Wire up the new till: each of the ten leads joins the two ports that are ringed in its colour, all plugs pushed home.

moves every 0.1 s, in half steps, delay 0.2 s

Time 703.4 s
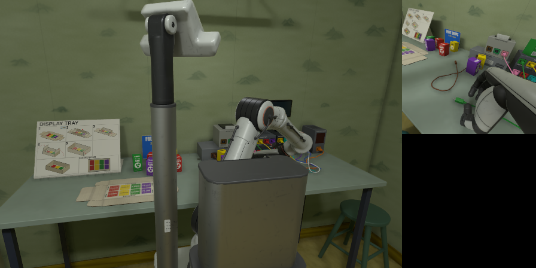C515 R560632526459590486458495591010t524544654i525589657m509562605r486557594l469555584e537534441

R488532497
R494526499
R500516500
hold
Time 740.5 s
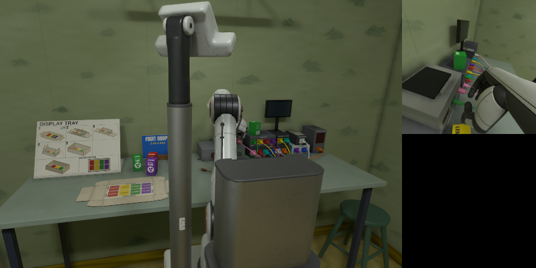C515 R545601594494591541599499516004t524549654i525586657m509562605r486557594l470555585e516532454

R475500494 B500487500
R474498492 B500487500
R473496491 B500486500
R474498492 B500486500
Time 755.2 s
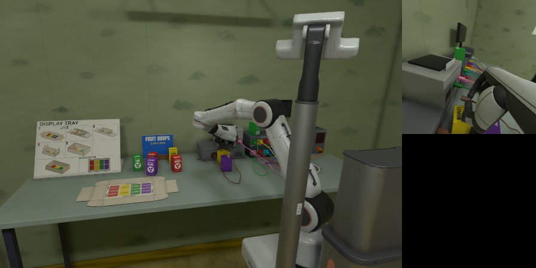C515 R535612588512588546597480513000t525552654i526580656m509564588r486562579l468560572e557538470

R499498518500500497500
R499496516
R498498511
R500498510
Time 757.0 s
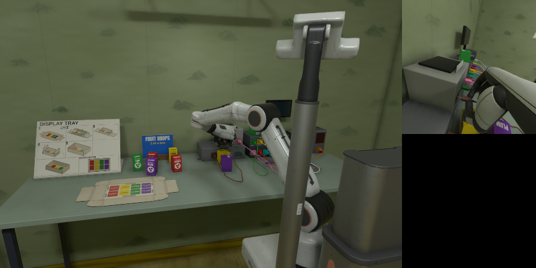C515 R534613595514588546596477514000t524553652i526580656m509564589r486562579l468560572e554543475

R502500496
R502500496500502500500
R503500498t503516494i504479486m500500499
R503500500500502500500t503512496i504483489m500501497r500501498l500501499
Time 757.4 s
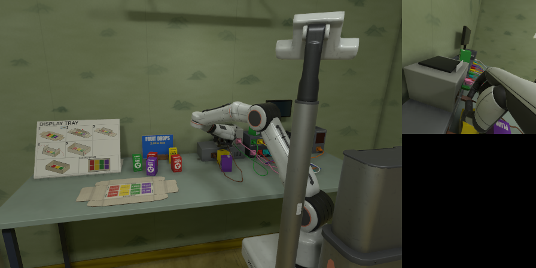C515 R534613595514588546596477514000t525553652i526580656m509564589r486562579l468560572e554543475

R503500500t502507498i502486491l500501498
Rt502507499i502487492m500500499r500500499l500500499
R501498502m500499501
R501496504498502501500t501507499i503488493m500499502r500499501l501499501
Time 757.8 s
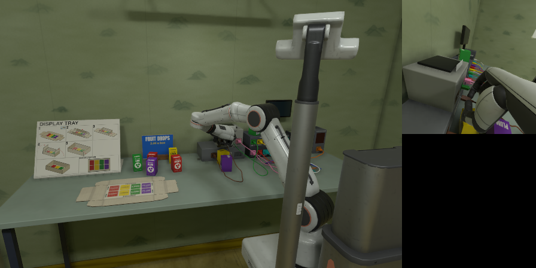C515 R534613595515588546596477513000t526552653i526580656m509565586r486562577l468561570e554543475

Rt501507498
R501496502t501510497i502486491l501500501
Rt501513495i502483489m500500501r499500501l501500501
Rt502515494i503481487
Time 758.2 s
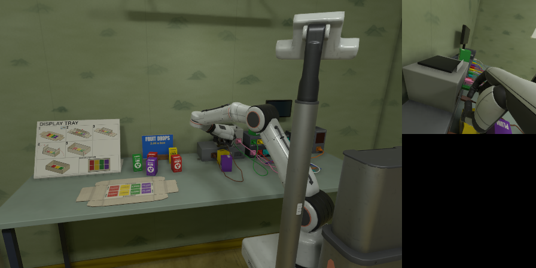C515 R534613596515588545597478512000t526552654i527580656m509564588r486561578l468559571e553544476

Rt503517493i505479486
Rt503519492i505477484
Rt503520491i504475483
hold
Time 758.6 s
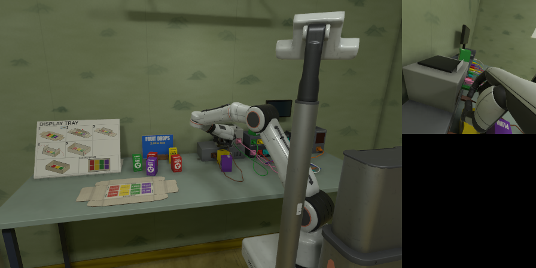C515 R534613596515588545597478512000t526553653i526580656m509564589r485561579l468559572e553544476

Ri505476483
R501496502
R501496504501502502500
R498496507
R498496507500502500500
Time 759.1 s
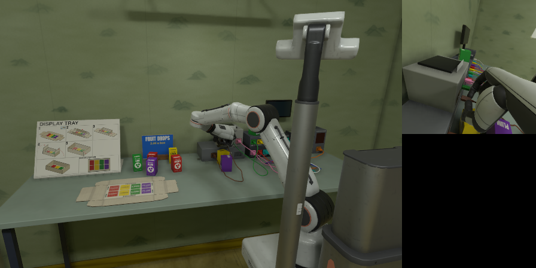C515 R534613596515588545597478512000t525553653i526580656m509564589r485561579l468559572e553544477

R499496508498502501500
R500498507
R499496508501500502500
R499496508501502502500
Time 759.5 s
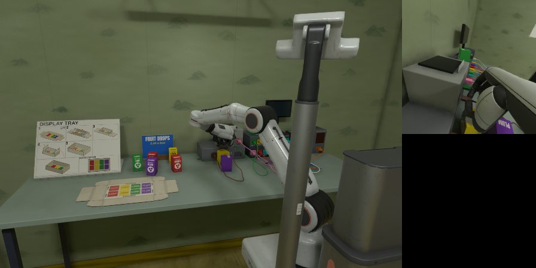C515 R534613597515588544597479510000t525553653i527580656m509564589r485561579l468559572e552546478

R497496510
R498498511
R497496512
R498496514t504521489i505477485
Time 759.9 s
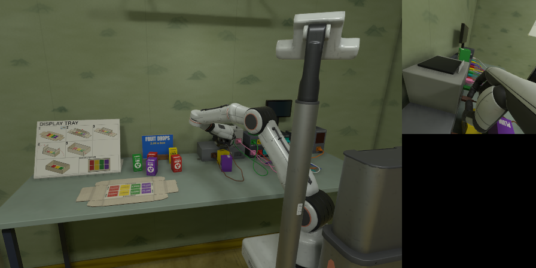C515 R533613598515589544598480508000t524553653i526581656m509564589r485561579l468559572e552547479

R498498514500500500500
hold
R501498504
hold
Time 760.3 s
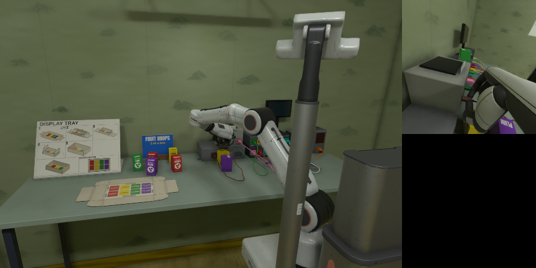C515 R533613599515588544598480508000t523554652i526581656m509564589r485561579l468559572e552548480

hold
R501498502500498500500
R502498496
R502498496499498498500
R502498496
